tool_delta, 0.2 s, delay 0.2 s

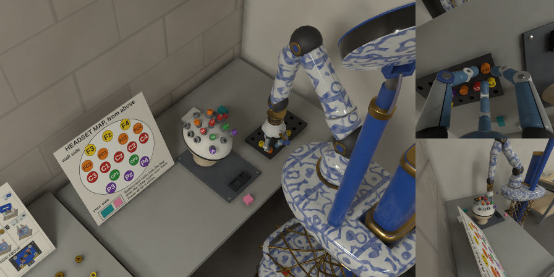R 241 1529 1161, 0 100 0, -100 0 7, 27, tips 0 -22 146, 19 11 146, -19 11 146. Base. Camera 2331, -1 79 61, 100 1 0

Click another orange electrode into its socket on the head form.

R500501503500500500501t500500500i500500500m501500500 B500500500
